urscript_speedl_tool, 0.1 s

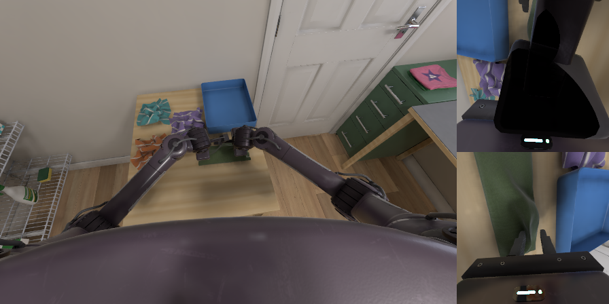R 32 700 431, -10 89 45, -14 -46 88, 30. L -104 669 392, -5 91 40, 14 41 -90, 41. Base. Camera 1509, 0 87 49, 100 0 0

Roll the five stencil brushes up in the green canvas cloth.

speedl(in_tool([-0.017, -0.001, -0.061, 0.39, 0.03, 0.02]), a=5) # right
rq_move(185) # right
speedl(in_tool([-0.033, 0.018, 0.000, -0.47, -0.05, -0.05]), a=5) # left
rq_move(80) # left
set_base([0.000, 0.000, 0.00])
